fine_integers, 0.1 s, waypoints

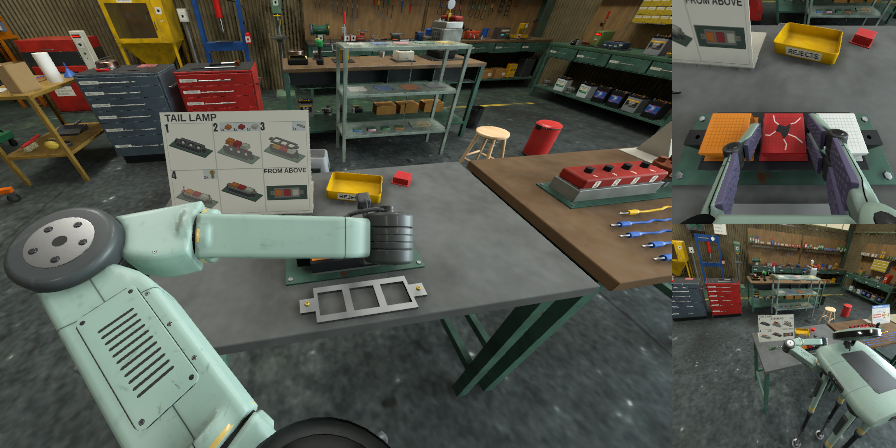R 675 -104 79, 73 3 -68, 5 -100 0, 58. Base. Head -7 40. Camera 240 -10 496, 76 -9 -64, -11 -99 0
67500,-10409,7942,-28625,-683,-12464,5774,0,0,0,-1146,6998

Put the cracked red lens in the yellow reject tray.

67720,-10405,7660,-28634,-597,-12428,5772,-7,32,-1,-1142,6998
